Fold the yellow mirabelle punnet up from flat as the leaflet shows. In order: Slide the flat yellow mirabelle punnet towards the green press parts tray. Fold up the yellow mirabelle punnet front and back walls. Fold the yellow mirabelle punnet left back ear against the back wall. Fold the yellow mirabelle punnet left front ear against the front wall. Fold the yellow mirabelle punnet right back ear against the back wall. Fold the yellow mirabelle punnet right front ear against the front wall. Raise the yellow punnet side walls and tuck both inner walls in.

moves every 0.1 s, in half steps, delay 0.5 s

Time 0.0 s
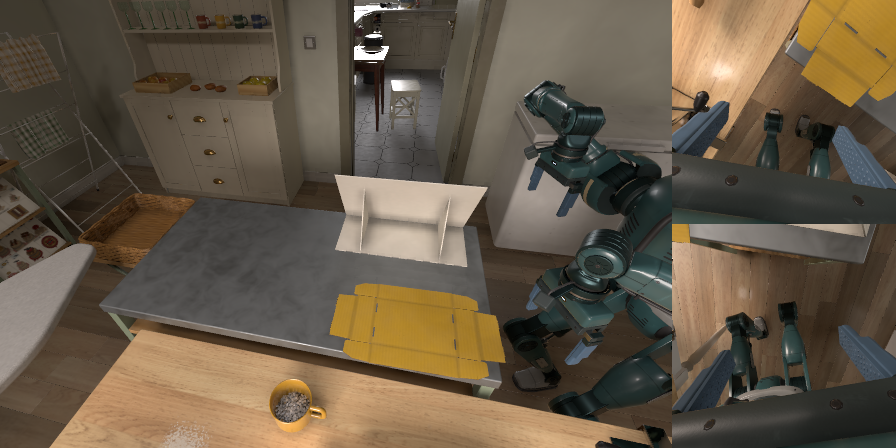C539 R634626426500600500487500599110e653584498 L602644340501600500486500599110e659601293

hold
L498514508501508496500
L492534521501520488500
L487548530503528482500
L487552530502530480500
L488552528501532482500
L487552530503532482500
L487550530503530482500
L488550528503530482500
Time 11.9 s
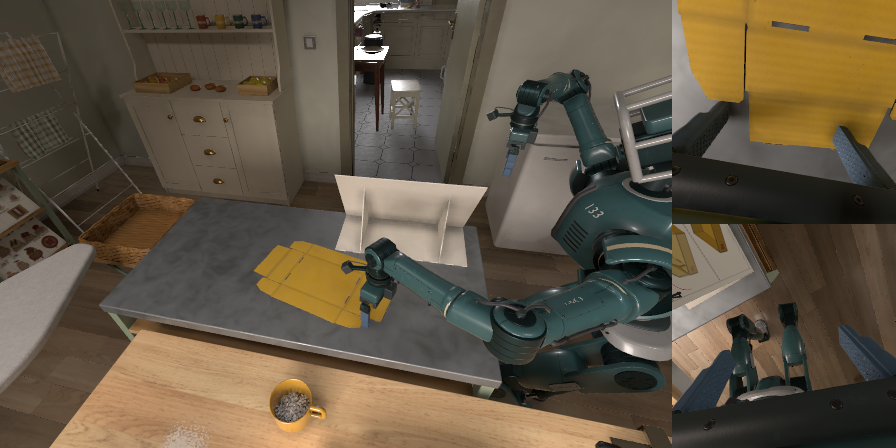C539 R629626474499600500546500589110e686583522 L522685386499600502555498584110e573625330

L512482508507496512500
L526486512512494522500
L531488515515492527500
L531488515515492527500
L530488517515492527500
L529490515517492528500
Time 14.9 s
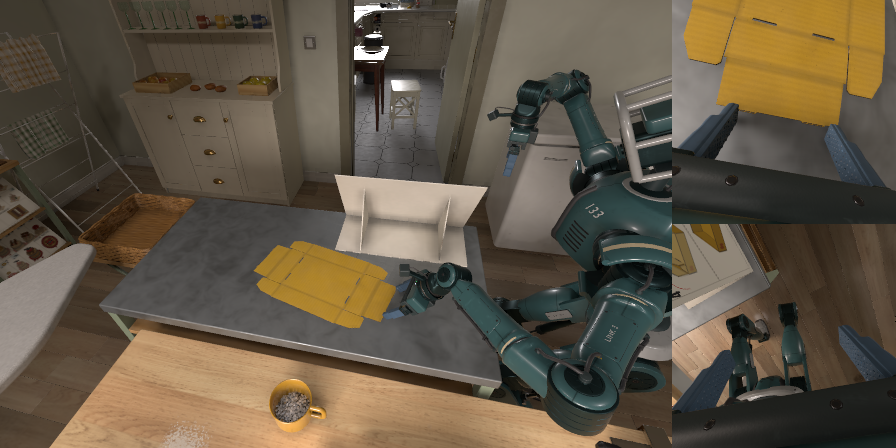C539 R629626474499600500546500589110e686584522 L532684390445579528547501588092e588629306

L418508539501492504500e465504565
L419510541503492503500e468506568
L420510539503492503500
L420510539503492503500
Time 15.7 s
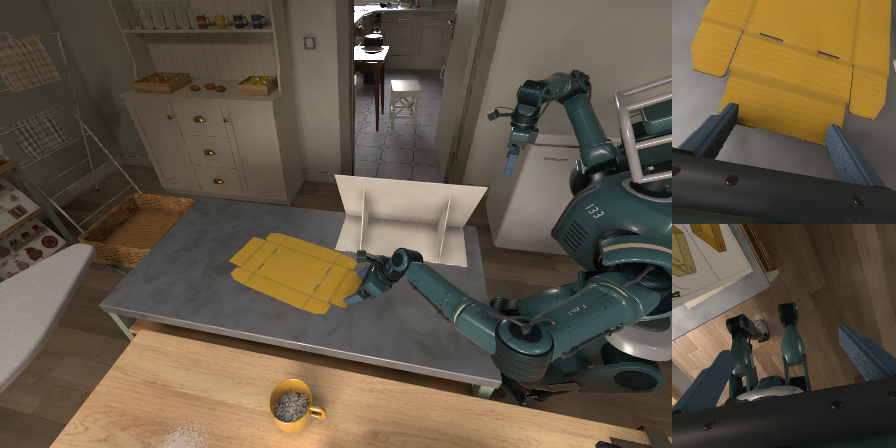C539 R629626474499600500546500589110e686583522 L502683405440576526539500592092e573629330

L444510528502494501500
L454510522502494499500
L466508515
L483498508501498498500
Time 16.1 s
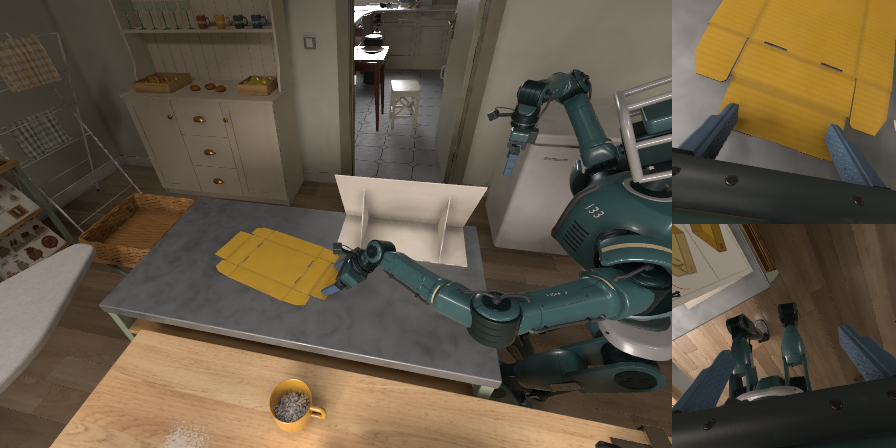C539 R629626474499600500546500589110e686583522 L486683413436573522533500594092e569631347

L499482502
L520448495499500496500
L534426489498500491500
L527446493
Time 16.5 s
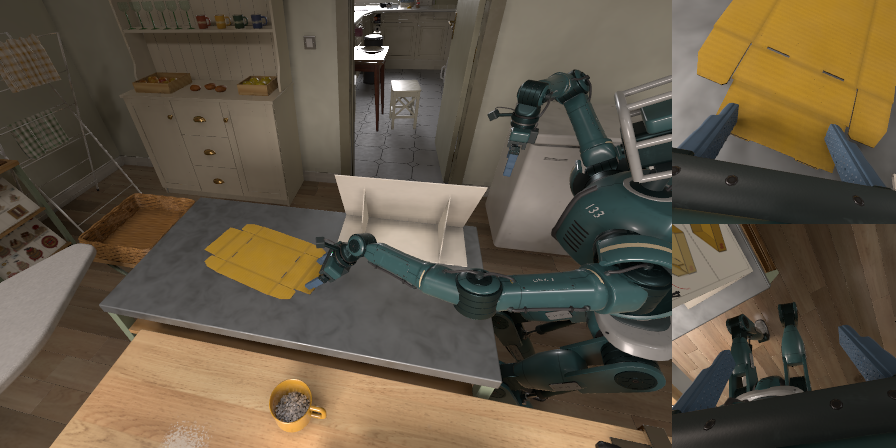C539 R629626474499600500546500589110e686583522 L475683418434573519528500596092e568633362

hold
L500500500
hold
L509498498499500498500
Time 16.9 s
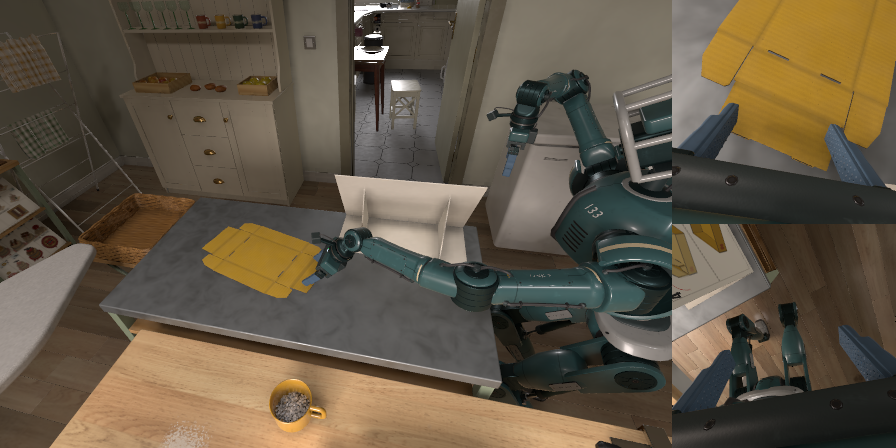C539 R629626474500600500546500589110e686583522 L477676418436575518528500596092e568628358

L543488494496502491500
L579478485494504484500
L597470480493504481500
L601472481491504481500
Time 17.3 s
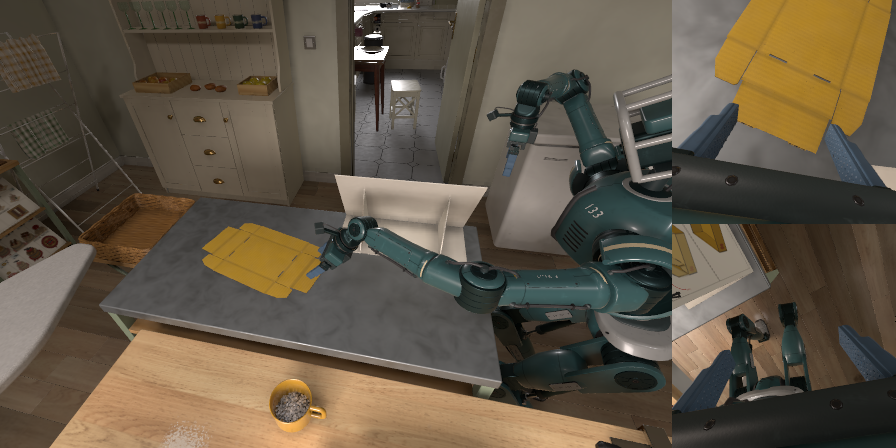C539 R629626474500600500546500589110e686583522 L479672417438576518528500596092e568626357

L601472481491506481500
L601472481493506479500
L601472481493506479500e513474462
L603472482492506479500
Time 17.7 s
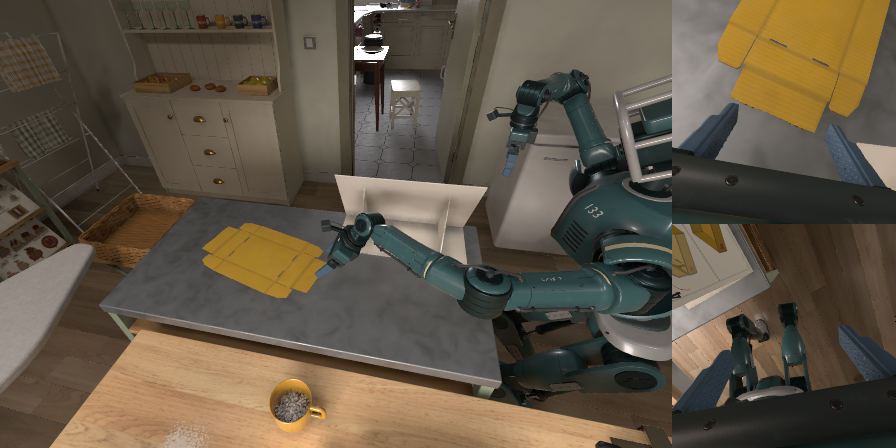C539 R629626474499600500546500589110e686584522 L491668415444581517529500596092e569622347

L603472482492504479500
L602470479492504479500
L602470479492506479500
L603470482492506479500
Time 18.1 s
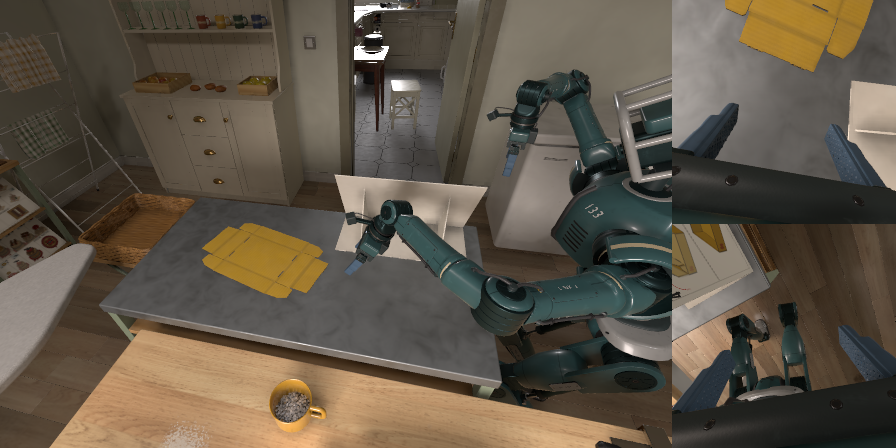C539 R629626474500600500546500589110e686584522 L513662411457589514533501594092e572617337

L603470482492504479500
L601470481492504479500e510480488
L601470481492506479500e509480490
L601470481492506479500e509480492
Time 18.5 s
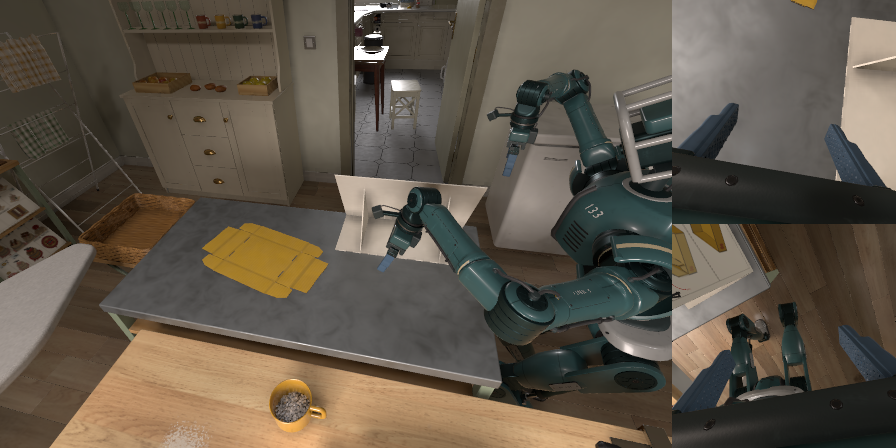C539 R629626474500600500546500589110e686584522 L535656407471595510537502593092e575613331

L604468480492506479500e508480494
L597470482493504481500e507482498
L560482488495502488500
hold
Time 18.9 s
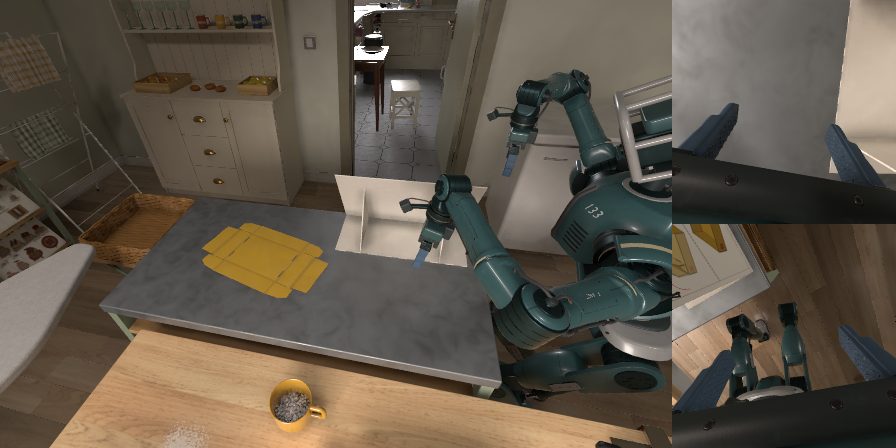C539 R629626474500600500546500589110e686584522 L557649403485599505541501591092e577609328

hold
hold
hold
B500499501
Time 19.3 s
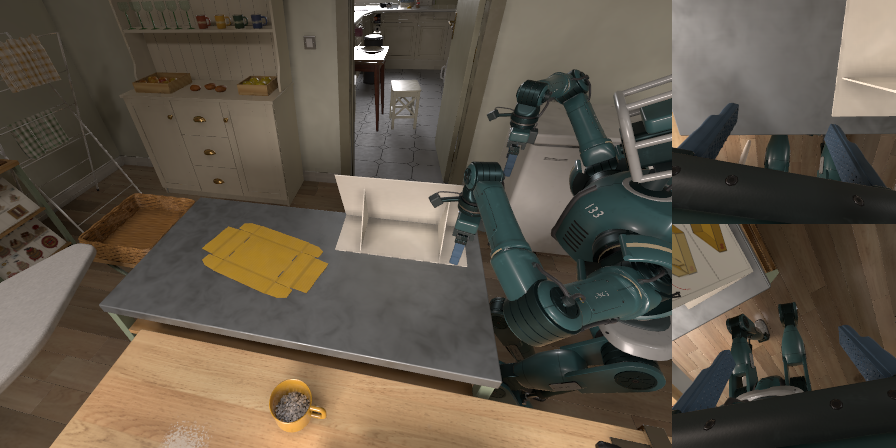C539 R629626474499600500546500589110e686583522 L578643399498600501544500590092e578606327

B499497504
B499496507
B499494509
L500500500 B498492511
B498490514
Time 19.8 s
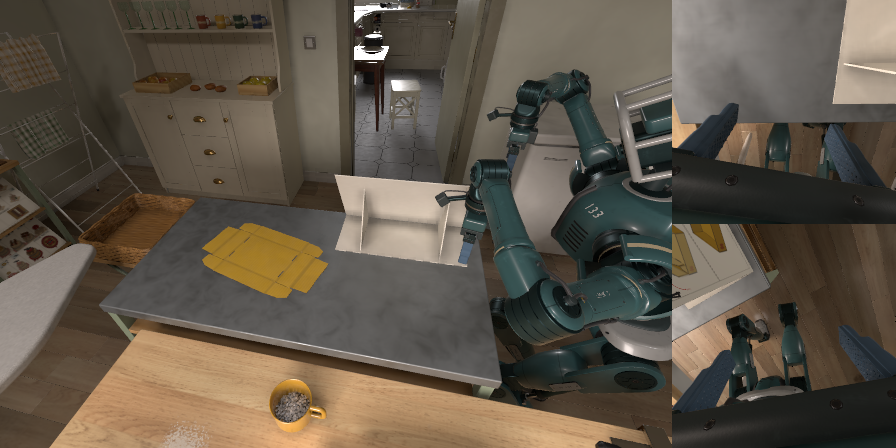C539 R629626474499600500546500589110e686583522 L579643399500600500545500590092e578606327

B498488517
B497486519
B497485522
B497483524
